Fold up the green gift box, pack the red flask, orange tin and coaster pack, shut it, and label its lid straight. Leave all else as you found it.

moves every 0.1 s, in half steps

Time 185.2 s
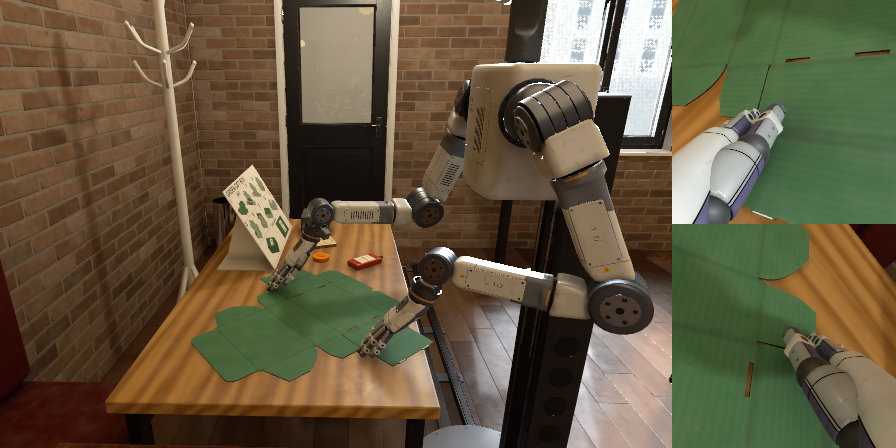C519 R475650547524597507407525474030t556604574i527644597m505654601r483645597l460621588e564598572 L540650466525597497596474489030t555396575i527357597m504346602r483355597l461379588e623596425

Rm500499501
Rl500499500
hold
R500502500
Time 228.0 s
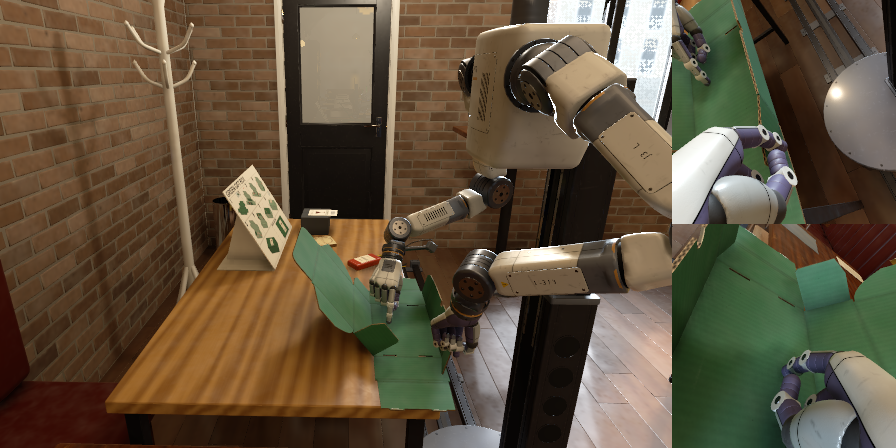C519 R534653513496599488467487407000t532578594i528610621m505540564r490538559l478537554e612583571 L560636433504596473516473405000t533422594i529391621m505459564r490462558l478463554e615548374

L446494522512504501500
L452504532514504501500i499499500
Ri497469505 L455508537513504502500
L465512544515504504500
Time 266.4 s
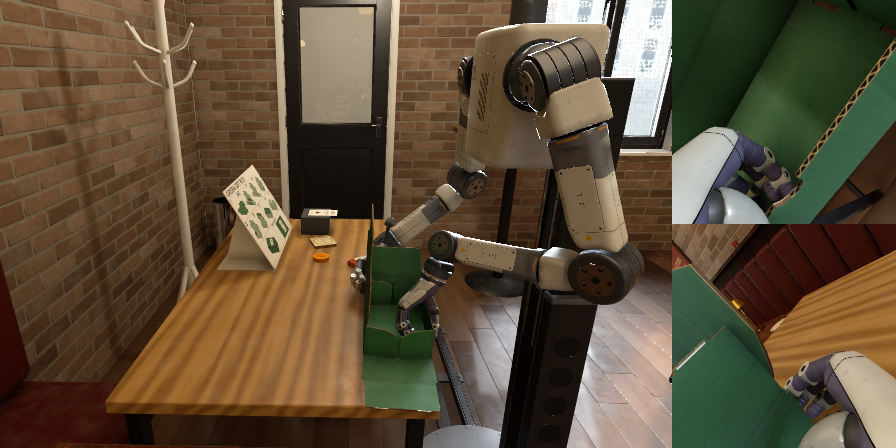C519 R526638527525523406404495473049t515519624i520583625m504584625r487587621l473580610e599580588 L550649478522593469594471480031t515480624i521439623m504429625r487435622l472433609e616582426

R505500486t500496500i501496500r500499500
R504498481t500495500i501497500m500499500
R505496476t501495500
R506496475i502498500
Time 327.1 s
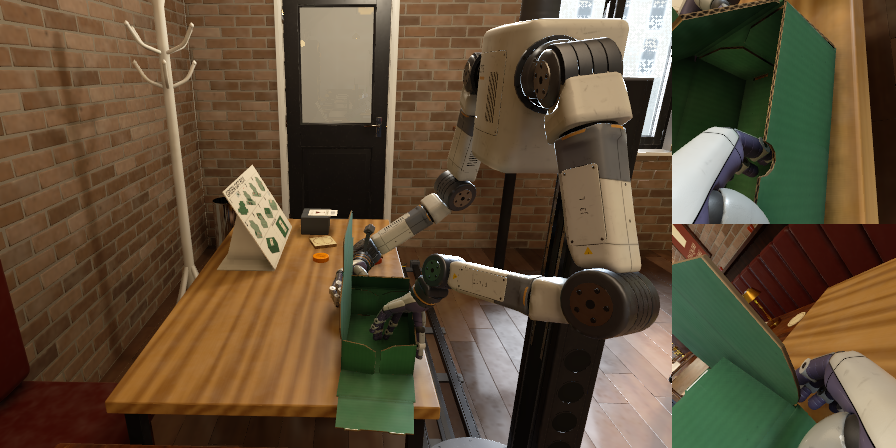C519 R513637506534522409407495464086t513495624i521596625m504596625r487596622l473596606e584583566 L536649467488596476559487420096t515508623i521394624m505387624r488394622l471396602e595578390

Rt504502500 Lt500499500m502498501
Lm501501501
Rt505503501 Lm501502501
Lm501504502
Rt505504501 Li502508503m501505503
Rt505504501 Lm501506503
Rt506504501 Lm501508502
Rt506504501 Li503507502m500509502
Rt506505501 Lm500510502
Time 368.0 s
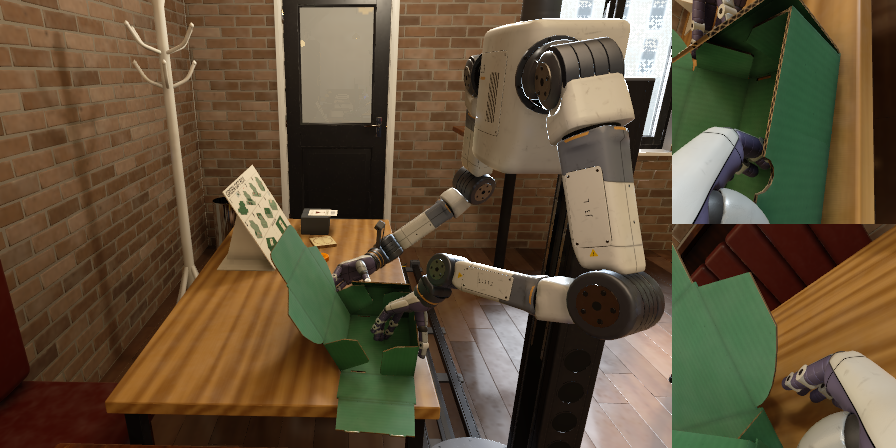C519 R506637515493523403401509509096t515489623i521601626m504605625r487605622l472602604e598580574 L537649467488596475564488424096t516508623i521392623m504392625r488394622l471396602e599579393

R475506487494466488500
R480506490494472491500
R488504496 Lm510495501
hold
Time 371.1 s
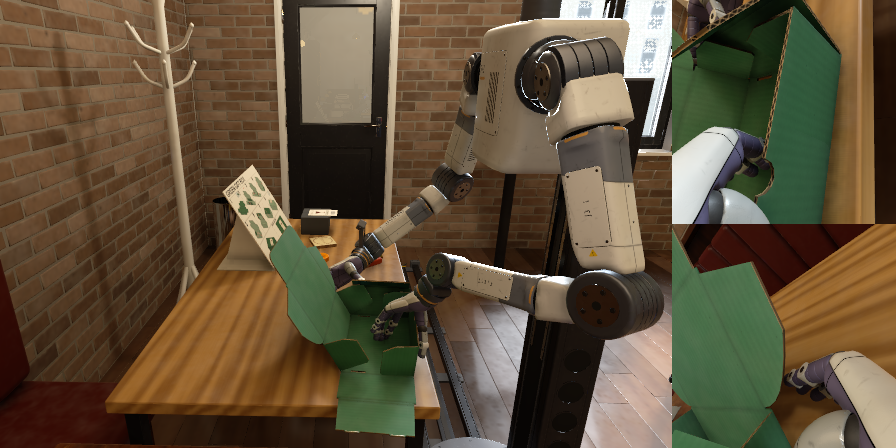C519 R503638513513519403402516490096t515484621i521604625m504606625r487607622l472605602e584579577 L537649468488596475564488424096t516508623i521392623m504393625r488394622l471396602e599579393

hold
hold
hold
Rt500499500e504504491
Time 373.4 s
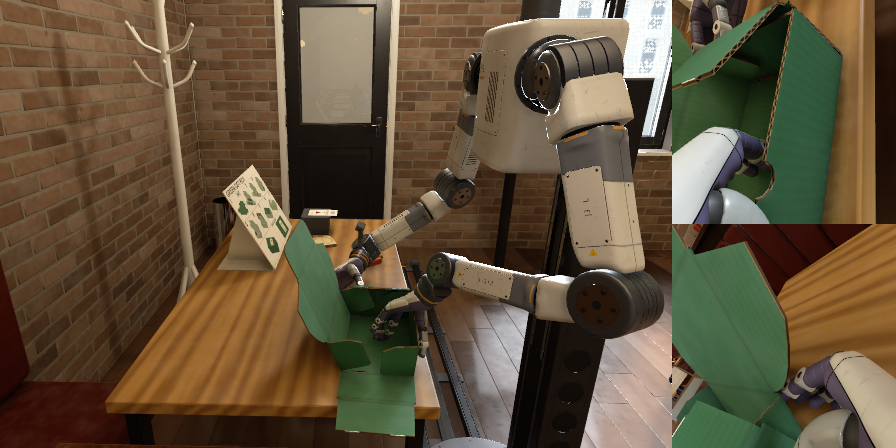C519 R508638511527518405404513475053t516523627i521587628m504595626r487598622l472598605e584582569 L537649468487596475565488424096t516508623i521395624m504394626r488394622l471396602e599579393

R521498495500496520500m500498500 Lm509495500
R521498495499496522500t501514494i500483497m500479498r500492500l500494503 Li500498499
R521498495499496522500t501505497i500488498m500483499
R521498495499496522500t500486500i501501498m500494499r500495500
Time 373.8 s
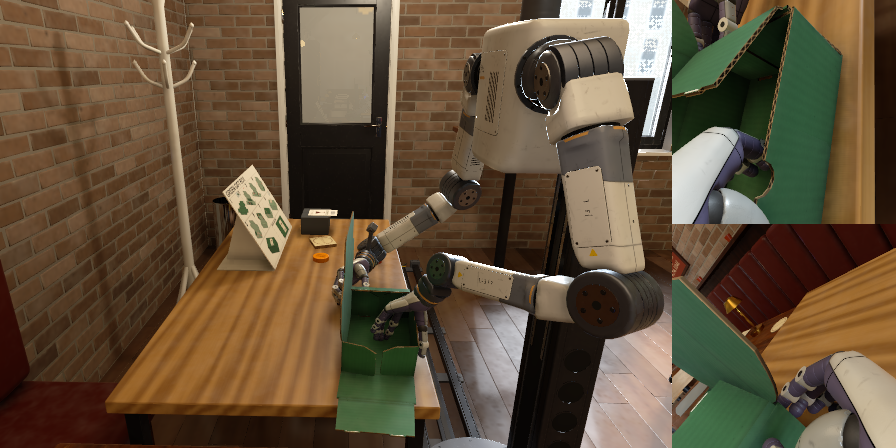C519 R513637510526522406404497473028t516535623i520578627m504578625r487591622l472593608e588583568 L537649468488596475565488425096t516508623i521395624m504394625r488394622l471396602e599579393

R518498496499498514500t499471502i500512499m500510501
R518500493498498506500t499471501i501510499m500512501
R510502487i501506499m500509500 L512540491i501498499m509495501
R500502483i501502499m500505499 Li501497498
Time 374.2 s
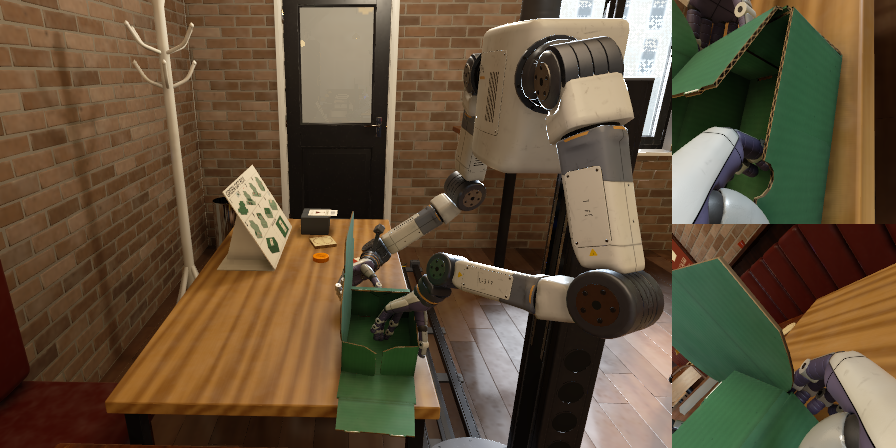C519 R516637508525523406404492472073t515504625i521593625m504592626r487591622l472592608e591583567 L537649468488596475565488425096t516508623i521395624m504394625r488394622l471396602e599579393

R495502479
R494502478m500499500 Li501496498
R495502476i501498500m500498500
R495502476t500499500i500499500m500499500r500502500l500502499 Li501495497
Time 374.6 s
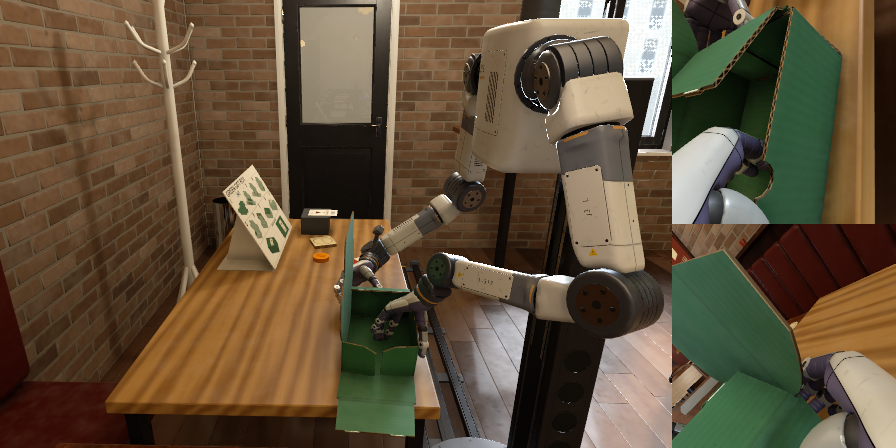C519 R515637506526523406404492472076t514500624i522592625m504592625r487591622l472592608e591584565 L537649468488596474565488425096t516508623i521395624m504394625r488394622l471396602e599579393

R498502476
R498504479t501501501i499501501m500502501r500503500l500503499 Li502494497
R497504480t502502501m500502500l501501500 Lm510494501
R497504480t503501501i500502500m500503500r500503500l500502499 Li502493497
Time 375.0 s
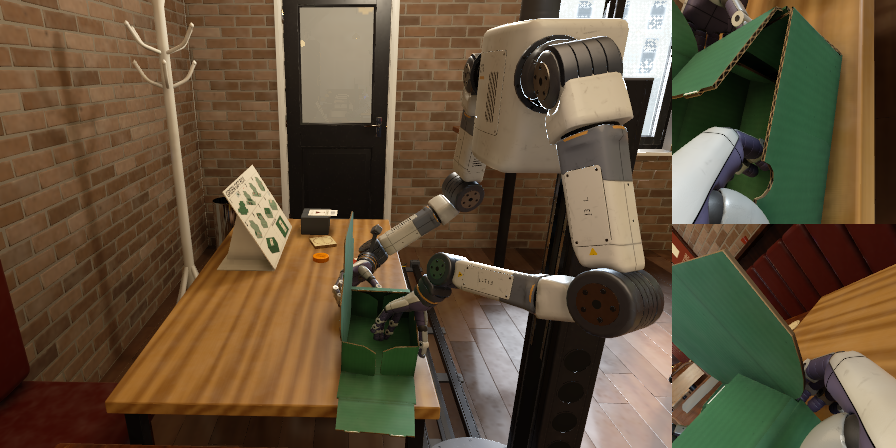C519 R515636505527523407405493470082t513496624i521593626m504593625r487594622l472595607e590584565 L537649468488596474565488425096t516508623i521394624m504394625r488394622l471396602e599579393

R499504482t503503501r500502500
R499504482t503502501i500503500m500503500r500503500l500503499 Li502493497
R499504482t504503501l500501500
R497504480t504504502l500501500
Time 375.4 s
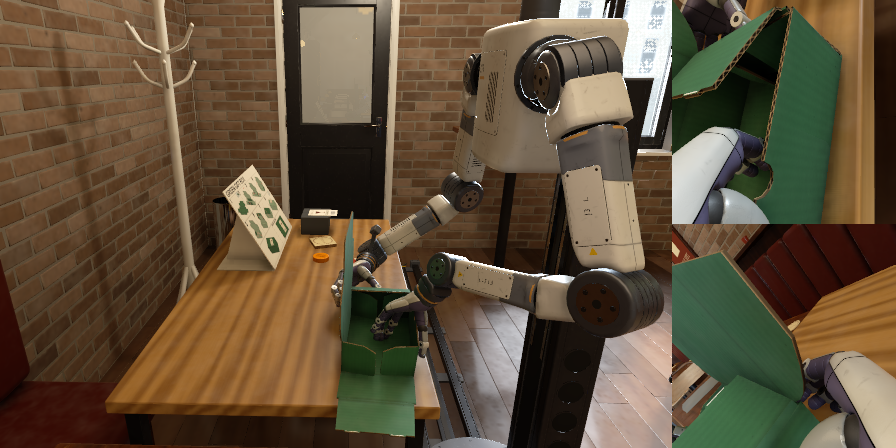C519 R514636505528523407405493470087t513494623i521596625m504596625r487597622l472597606e589584565 L537649468488596474565488425096t516508623i521392623m504394625r488394622l471396602e599579393

Li502494497
R500504483t504507502
Rt505508502 Lm511494501
Rt505509502
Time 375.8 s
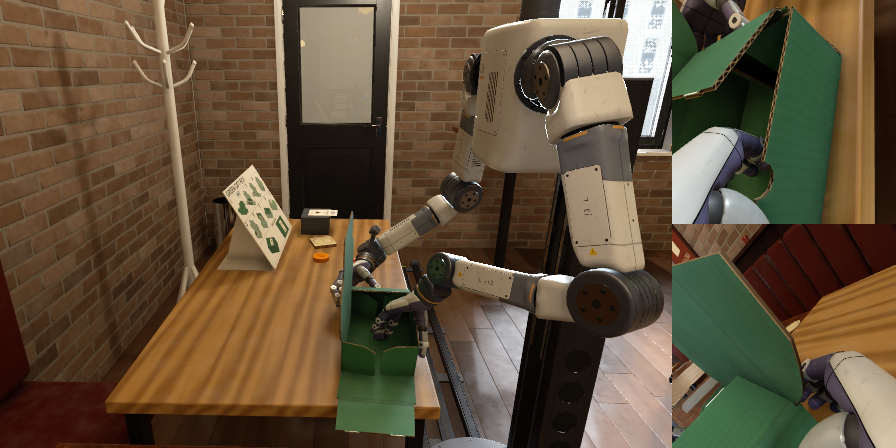C519 R514636505528523407405493470088t514494624i521596625m504597625r487597622l472597606e589584565 L537649468488596474565488425096t516508623i522391623m504394625r488394622l471396602e599579393

Rt505509502 Li501496498
Rt505510502
hold
Rt506511502 Lm511493501
Li501496498
Rt506512502
hold
Rt506512501 Li501496498
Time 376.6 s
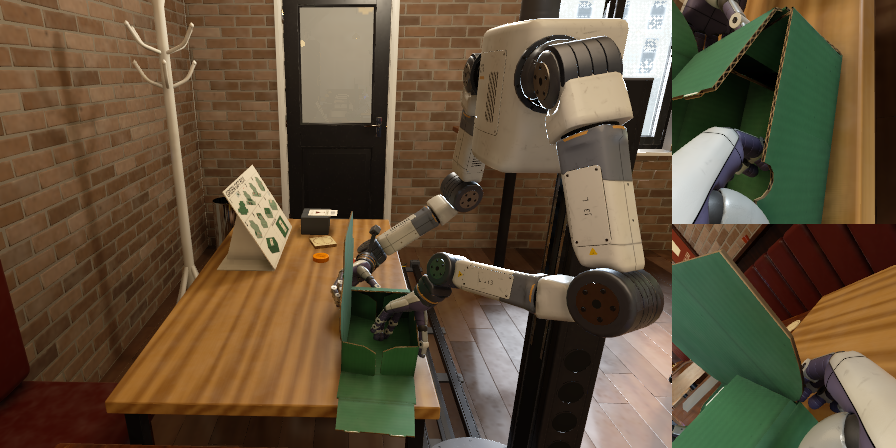C519 R514636505528523407405493470086t514495624i521596625m504597625r487597622l472597606e589584565 L537649468488596474565488425096t516508623i521392623m504394625r488394622l471396602e599579393

Rt506513501
hold
Rt506513502
Lm512492500
Rt506513502 Li501497498
hold
Rt506514502
hold
Li500497498
Rt507514502
Rt507515502
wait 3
Rt507515503 Lm512491500
hold
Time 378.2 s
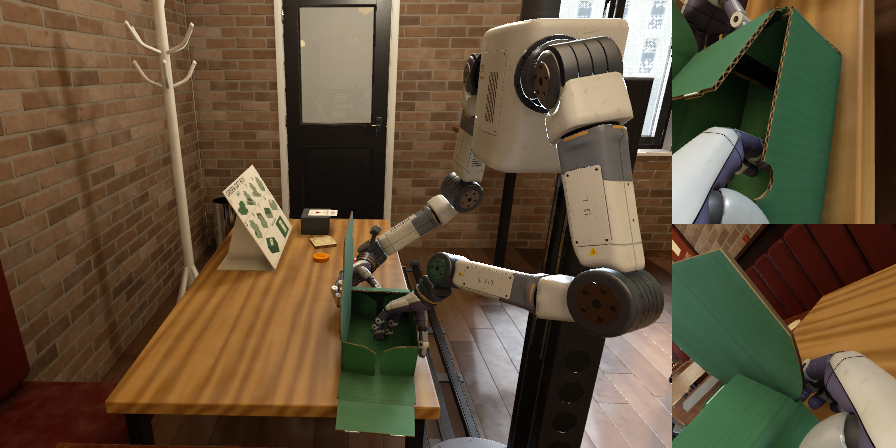C519 R514637505528523407405493470085t515496624i521596625m504597625r487597622l472597606e589584565 L537649468488596474565488425096t516508623i521392623m504394625r488394622l471396602e599579393

hold
R497502483t505513502m500499500r500499500
R500502487498516496500t501506501i500498500
R502504494499532494500t501509501i500495501m500497500l500499500
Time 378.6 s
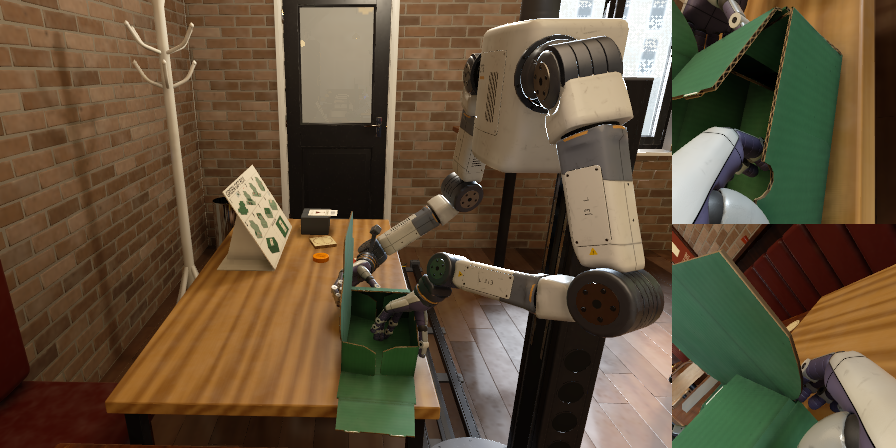C519 R514637505526523406404493472084t514496625i521596625m504596625r487596622l472597606e590584565 L537649468488596474565488425096t516508623i521392623m504394625r488394622l471396602e600579393

R506504499500542493500t501515501i500493501m500496500
R507506500500544493500t502519502i500492501m500496500r500499500
R507506498500544493500t502516501i500495500
R504506495500544493500t502513501i500498500m500498500r500499500 Lm513491500
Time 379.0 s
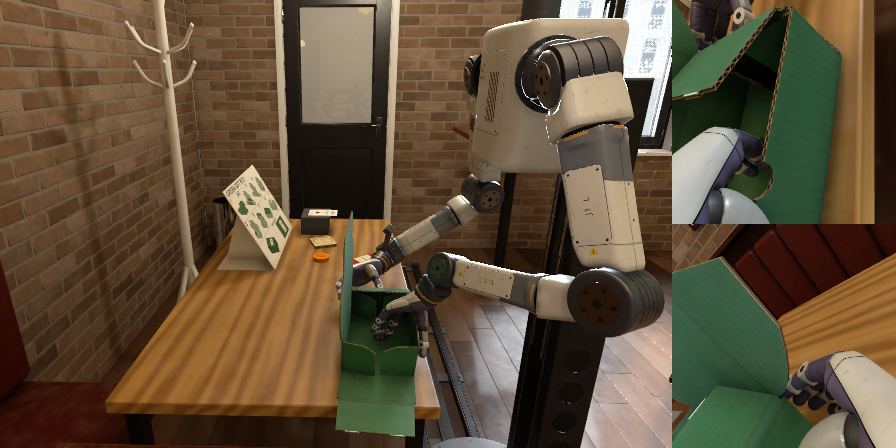C519 R515637509501524403400498498076t513499625i521587627m504592625r487596622l473593608e605583562 L537649468487596474565488425096t516508623i521392623m504394625r488394622l471396602e599579393

R502506494502544494500t502501500i500507499m500502500r500499500
R500506493501546496500t503500500i500504499m501500500r500498500l500501500e565496439
R503506490501542498500t503504500i500503499m501500500r500497500
R506504485502536501500i500497499m500497500r500495500l500499501
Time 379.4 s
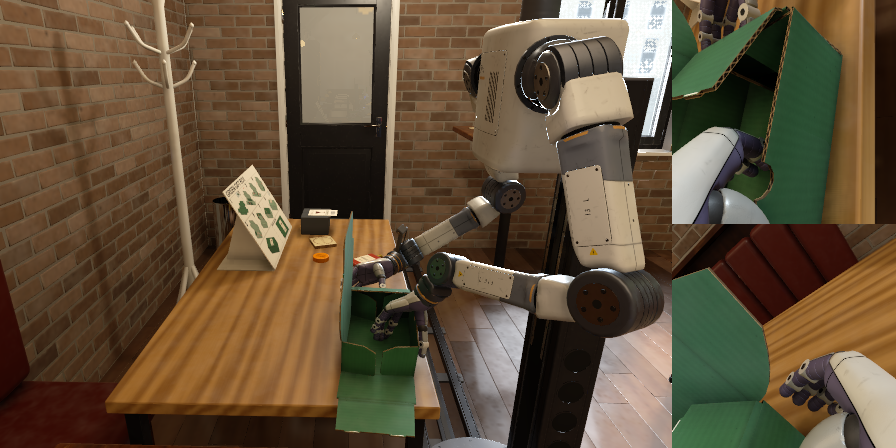C519 R516637512477526406403501524080t513496624i521591625m504592625r487594622l473593608e617582555 L537649468487596474565488425096t516508623i521392623m504394625r488394622l471396602e599579393

R509502482502534504500i500497500m500497500l500498501 Li501497498
R507502480502534504500t502507501i500496500m499495500r500495500l500496501 Lm513490500
R505502476505528506500t502507501i500497500m500496500r500496500l500497501e532490417
R502500474509524512500t502507501i500495500m500495500r500495500l500496500e522490429
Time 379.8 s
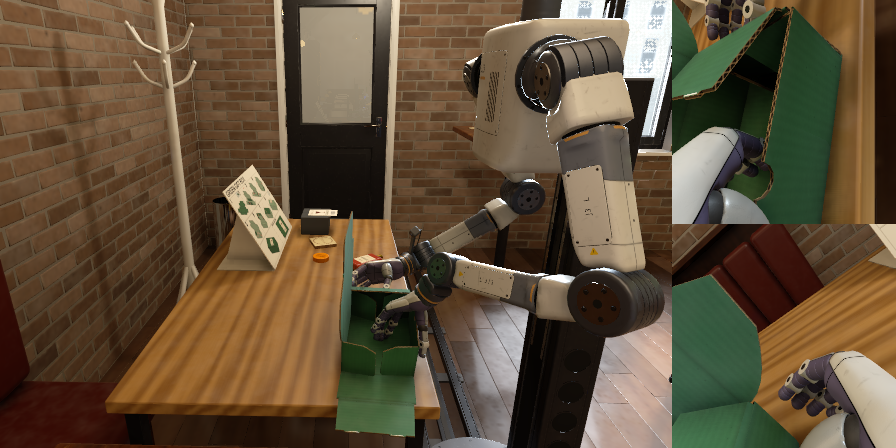C519 R519637514460527412409498541070t513502624i521587625m504587625r487588622l473589609e625580544 L537649468487596474565488425096t516508623i521392623m504394625r488394622l471396602e599579393

R499498472514518515500t502506500m500496500r500496500l500496500e515492436 Lt500502500
R496496472516512519500t503505500i500495500m500495500r500495500l500496500e507496443 Lt500504500
R497494473518508523500t504504500i500496500m500496500r500496500l499497500e503498452 Lm513490499
R496494475518508523500t505504501i500496500m500498500r500496500l500496500e501496461
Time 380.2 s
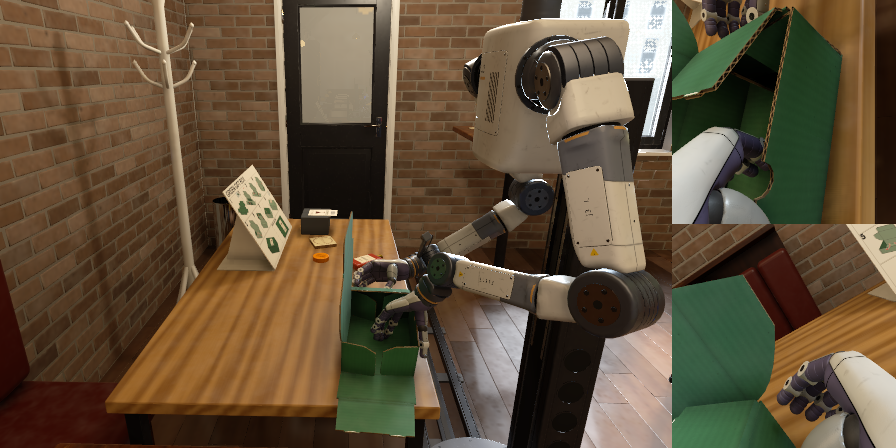C519 R520636513451531418413481545052t510515623i521581625m504582625r487582622l473584609e628579538 L537649468487596474565488425096t516512623i521392623m504393625r488394622l471396602e600579393

R497494478518506523500t506510500i500492499m500496499e498498469
R497494478519502524500t506515499i500489499m500494499r500498500l500498500e495502476 Lt499500500
R494492478521500528500t506496501i501500500m500498500e490504490
R493492482522498531500t506491502i500504501m500500501r500498500l500499500e485506504 Li500498499
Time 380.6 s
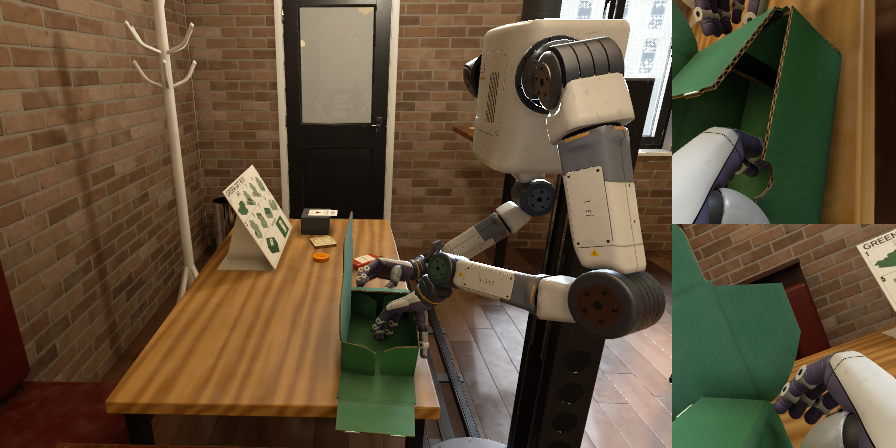C519 R522634511445534424418459541033t510527622i521573625m504577625r487580622l473581609e628579536 L537649468487596474565488425096t515512623i521392623m504393625r488394622l471396602e600579393

R494492485522496531500t508485503i500505501e484508515
R497496483522494531500t510486503i500501500m500499500l500499500e485510514 Lt500499500m513492500
R500496483520494530500t511486503m500499500r500499500e483508503 Lt500498500m513491499
R501498481521494528500t512485502e482508494 Lm513491499
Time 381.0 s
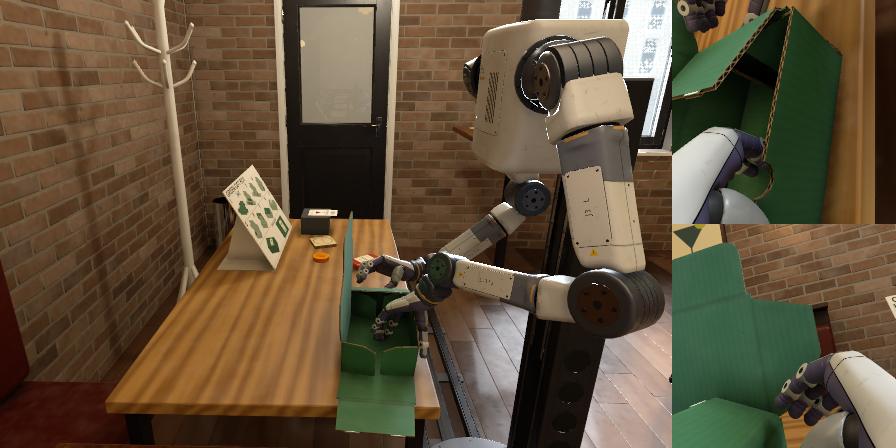C519 R522633510440534428429436529039t510523623i521577625m504577625r487578622l472580609e626580540 L537649468487596474565488425096t515511623i521392623m504394625r488394622l471396602e600579393

R500498480521492528500t513484502e481508499 Lt500498500
R500500480523488527500t514483501 Lt500498501
R498500479522484524500t515482501
R499500477521480523500t516482501
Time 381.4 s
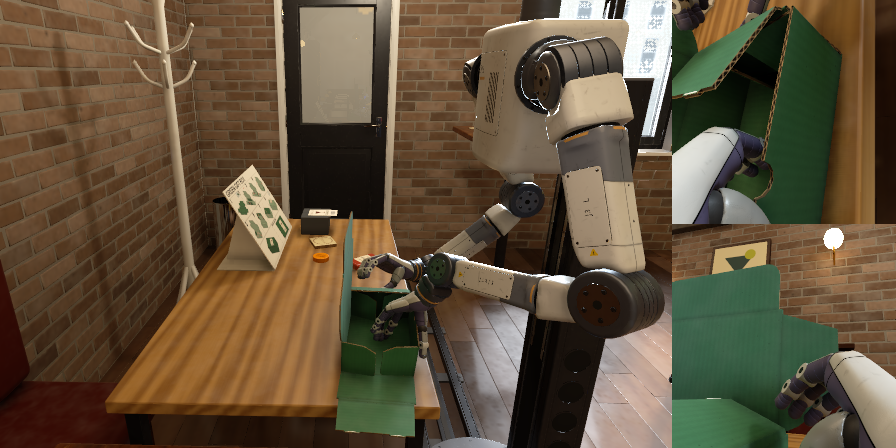C519 R523631509438534429442419511042t511520624i521577625m504577625r487578622l472580609e622581542 L537649468488596474565488425096t515510623i521392623m504393625r488394622l471396602e600579393

R499502477521478523500t516482501 Lt500498500
R499502477521478523500t517483500m500501500r500501500l500501500
R499504477522478521500t518486500
R499504477520478520500t514490499i500501500
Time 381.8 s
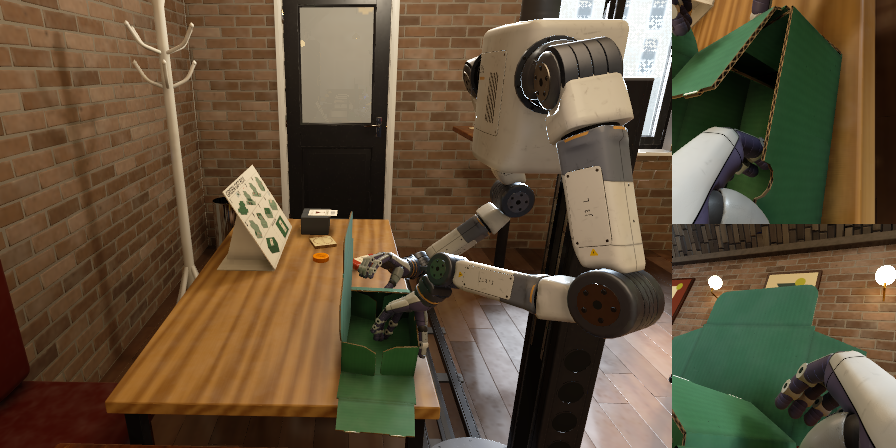C519 R524630508443537427457411488055t513507624i521577625m504578625r487578622l472580609e618583547 L537649468488596474565488425096t515508623i521392623m504393625r488394622l471396602e600579393

R497502480519474514500t505507500i500498500m500499500 Lm513492500
R494504481517470507500t502521498i500493499m500497499r500501500
R492504484515468504500t502530497i500489499m500494499
R488500486515466504500t503532495i499490498m500495498l500501500e457502548 Li500499499
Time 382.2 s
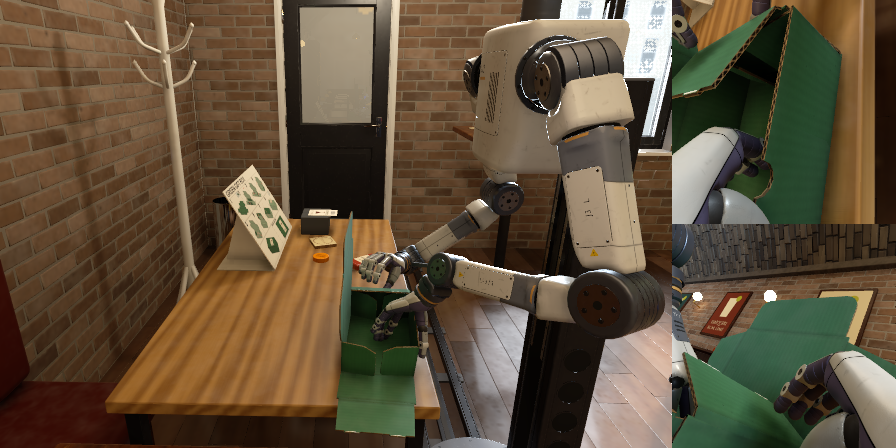C519 R525631506455545423468411467047t513511624i521571624m504575625r487579622l472581609e613583555 L537649468488596474565488425096t515508623i521392623m504393625r488394622l471396602e599579393

R486498485516464505500t503504501i500508501m500504501e453500550
R487498483515466504500t504501501i500511501m500505501l501500500e452498542
R489498482515466504500t505497501i500511501m500506501l500501500 Lt500499501i501498499
R490502483518466503500
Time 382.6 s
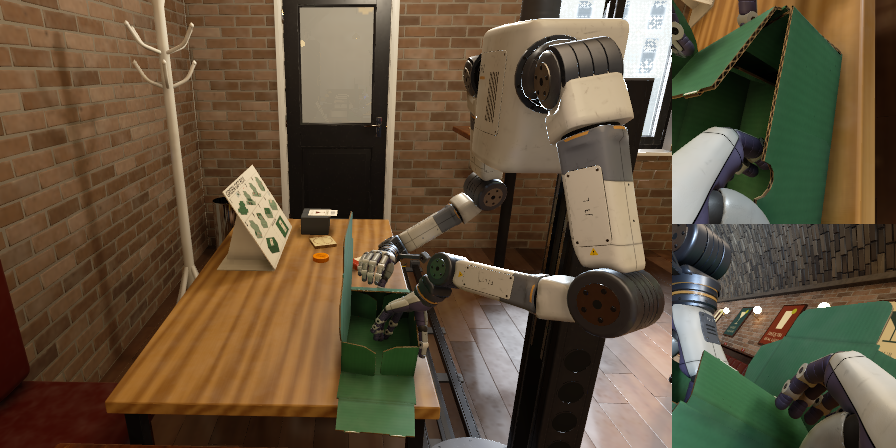C519 R524631504473554420481416449049t513513624i521578625m504578625r487579622l473581609e604582566 L537649468488596474565488425096t515508623i521393623m504393625r488394622l471396602e599579393

R492504487512476501500t505501500
Lt500500499m513492501
R495506494498496499500
Rt503503500
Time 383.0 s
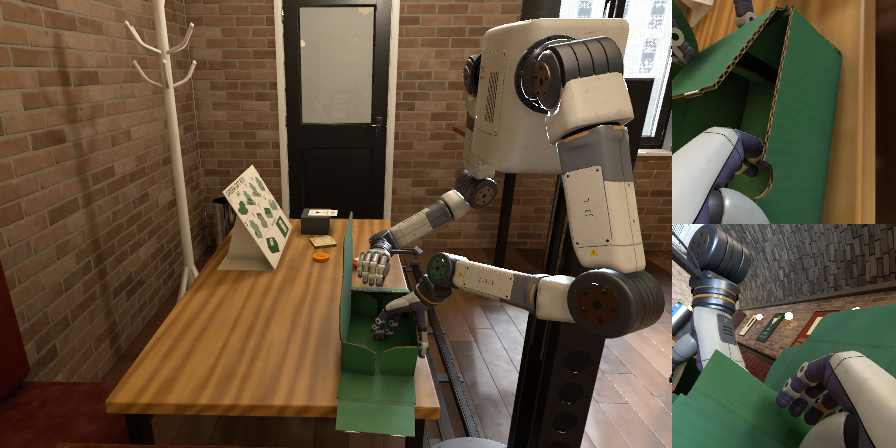C519 R524631504481559422488419442052t515513624i521579625m504579625r487579622l472582609e600582569 L537649468487596474565488425096t516508623i521393624m504394626r488394622l471396602e600579393

Lt500499500i500497498
hold
Rt503503501
hold
Rt503504501 Lm513491499
Li500496498
R494504491
R494504488
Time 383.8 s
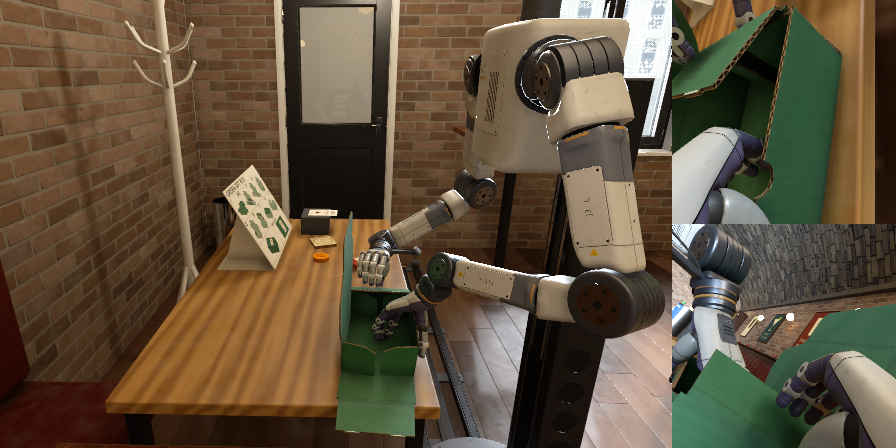C519 R524631504481559422489419442051t515513625i521579625m504579625r487579622l472582609e600582569 L537649468487596474565488425096t516507623i521392623m504393625r488394622l471396602e600579393

R495504486498500499500t502502500i500499500m500499500l500499500
R495506484510500500500t501505499i500498500r500495500l500494500 Lt501500501
R493510482522500501500t500508499i500497500m500498500
R491510481530500503500 Li501496498
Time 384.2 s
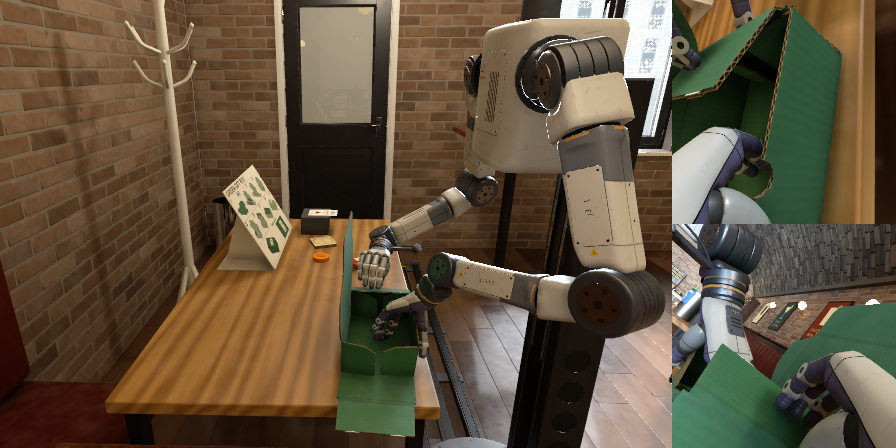C519 R524632503481568429489427433048t515514624i521577625m504578625r487575622l472577609e601581571 L537649468487596474565488425096t516508624i521392623m504393625r488394622l471396602e600579393

R490510483533500502500 Lt500499500
R489512484533500502500 Lt499500500
R489512484533502502500 Lt499501499m513493499
R488512486533502502500i500499500 Lt499503500
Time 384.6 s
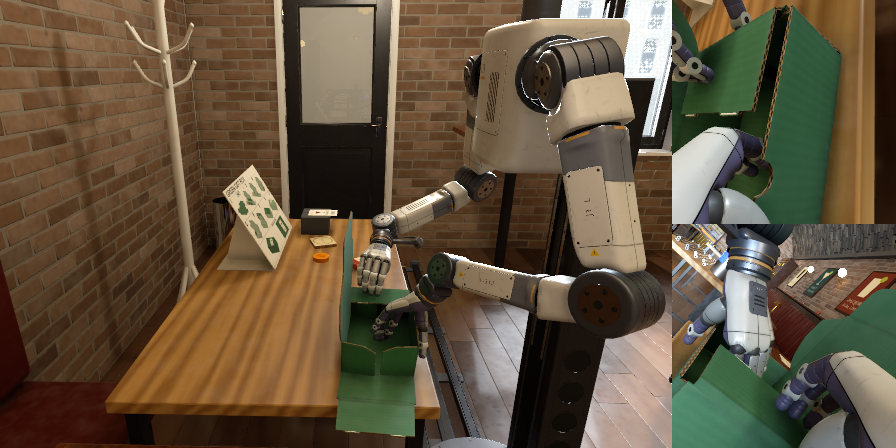C519 R524634502479583449490446416046t516515624i521576625m504577625r487574622l472576609e602579576 L537649468488596474565488425096t516508624i521392623m504393625r488394622l471396602e600579393

R488512486530500503500 Lt499503499m512493500
R488510489520500503500 Lt499503499
Lm512494501
Lt500500499i500498498
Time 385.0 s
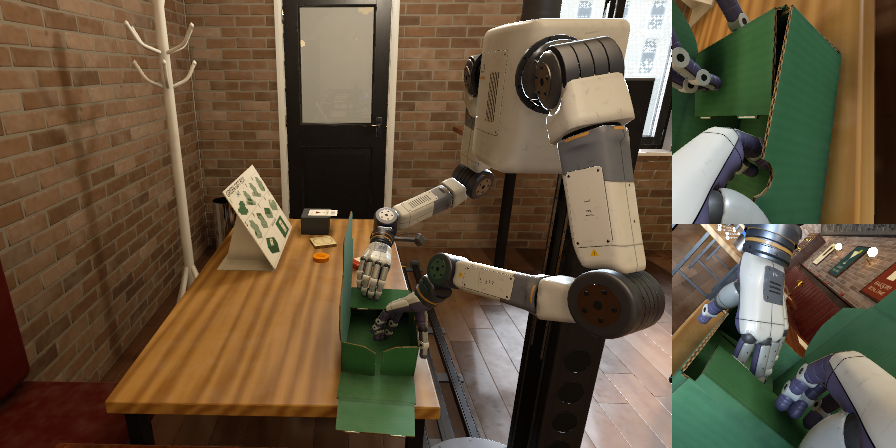C519 R523635501478589460491457410047t516515624i521576625m504577625r487574622l472576609e600578579 L537649468488596474565488425096t515511623i521392623m504393624r488394622l471396602e599579393

Lt500501500
Lm512494501
hold
R492504497500500500500
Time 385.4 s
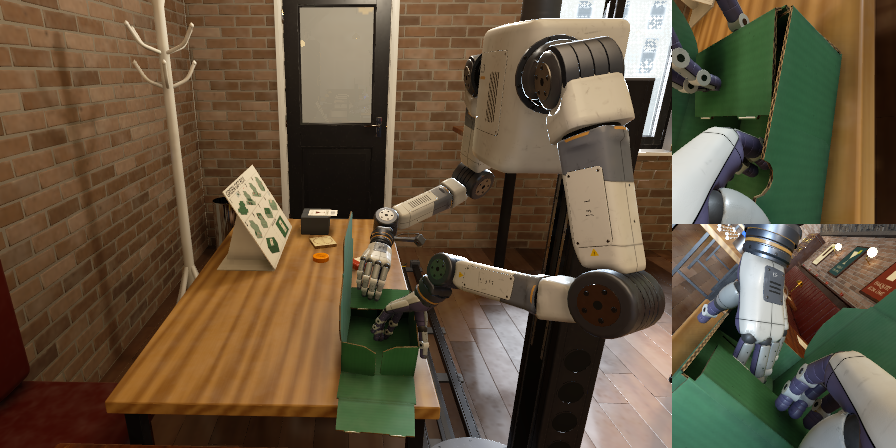C519 R523635501478589460491457410047t516515624i521576625m504577625r487574622l472576609e600578579 L537649468488596474565488425096t515512623i521392623m504393625r488394622l471396602e599579393

Rt498507500 Lm512494501
Li501497498
Rt498506500 Li501497498
Li501497498m512494501
Lt500499500
hold
Lt500498500m512495501
hold
Ri501500500 Lt499500500
hold
hold
Lt500499500
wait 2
Lt500499500
Lt500498500
hold
Lt500499500
hold
Li500497498
hold
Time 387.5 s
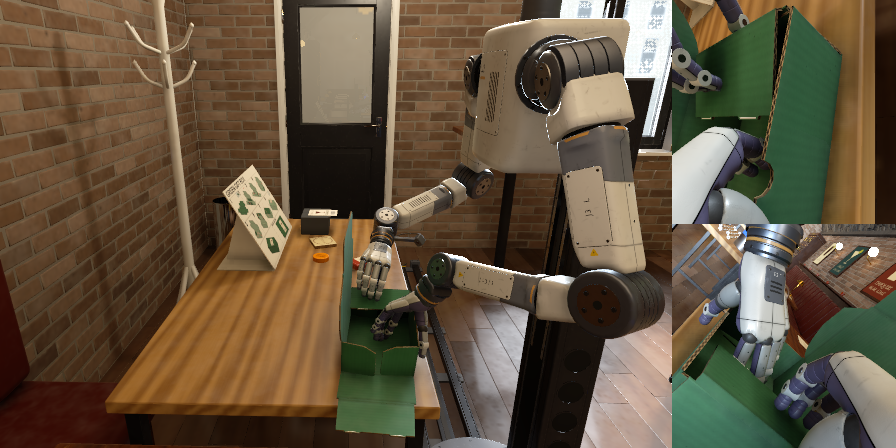C519 R523635501477589460491457410047t516515624i521576625m504577625r487574622l472576609e600578579 L537649468487596474565488425096t515508623i521392623m504393625r488394622l471396602e599579393

L509540492486506482500
L507540490486510482500
L506540489487514480500
R491506496500500500500 L506540489487514480500
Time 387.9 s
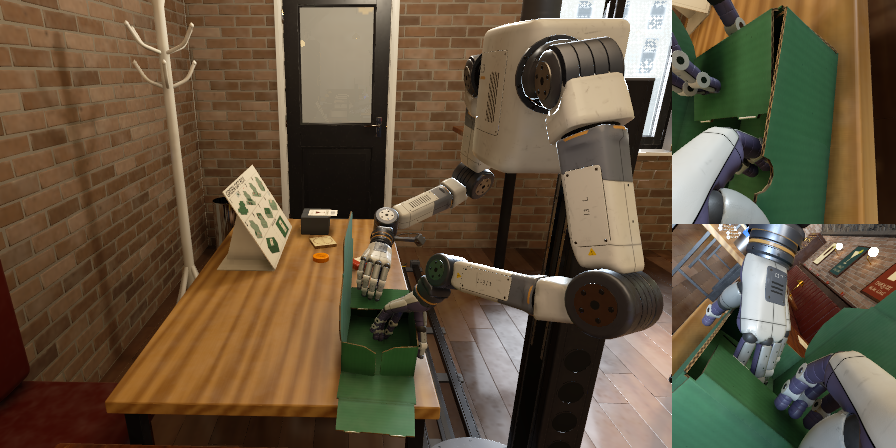C519 R523635501477589460491458410047t516515624i521576625m504577625r487574622l472576609e600578579 L536649467486596475561488421096t516508623i521393624m504395625r488394622l471396602e598579392

R491512496512502504500 L506540489486514482500i501496498
R489518494526504509500 L504540491486514482500
R489520494533506512500 Lm512493501
R491520496532506514500t500505499 Lm512492500
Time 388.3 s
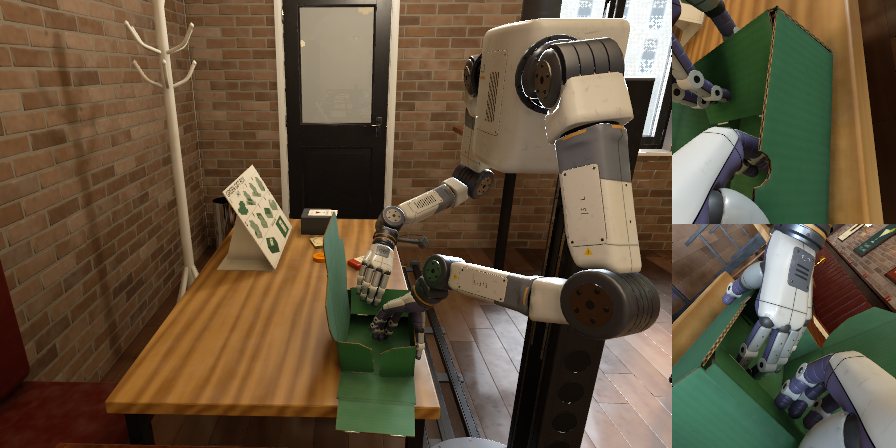C519 R522638501470593478491474404045t515517624i522576625m504577625r487574622l472576609e600578579 L536649467484596475556488418096t516508623i521393624m504396626r488394622l471396602e595578390

R491520498533504517500t500507499i499496500m500497500r500497500l500497500 Li501495497m512491500
R492520501530504517500 Lm512490500
R493514502519504511500t501507500i499495500m500497500r500497500l500497500
Rt501508499i500495499m500497499r500498500l500498500 Lm512489499
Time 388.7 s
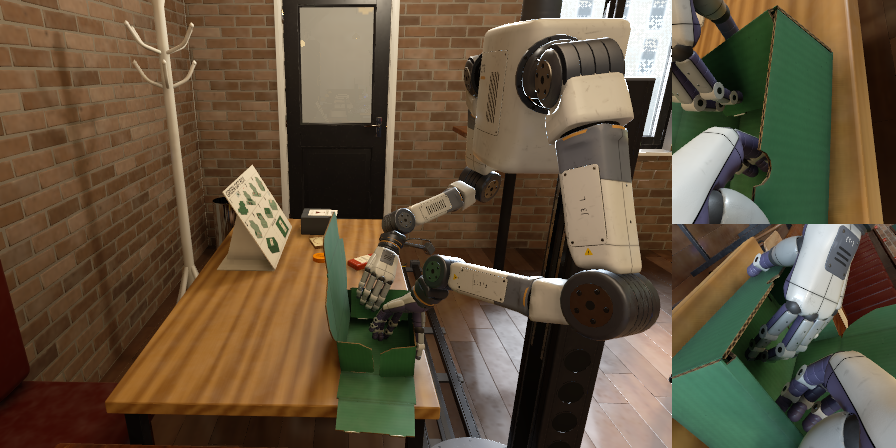C519 R522640502461592494491490401038t515521624i521573625m504574625r487571622l472573609e604579574 L536649467485596476556488418096t516508623i521393624m504396626r488394622l471396602e595578390

Rt501509499i500494500m500497500r500497500l500498500
R492504501t501510498i500494499m500497499l500498500 Li500495497m512489499
Rt501511498i500494499m500497500r500498500l500498500 Lm512488499
Rt501513498i500493499m500497500r500498500l500497500 L510540493
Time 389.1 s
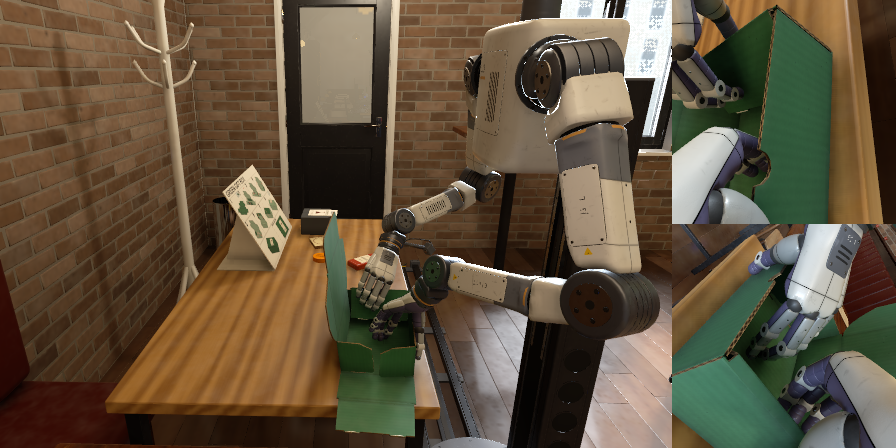C519 R522641502461592495490490401032t515523623i521570625m504570624r488568622l472571609e604579574 L536649467485596475556488418096t516508623i521392623m504395625r488394622l471396602e595578390

Rt501514498m500497500 Lm512487499
Rt501515497i500493499m500497500r500498500
Rt501516497i500493499m500497500r500498500l500498500
Rt501512498i500496499m500499500 Li501495497
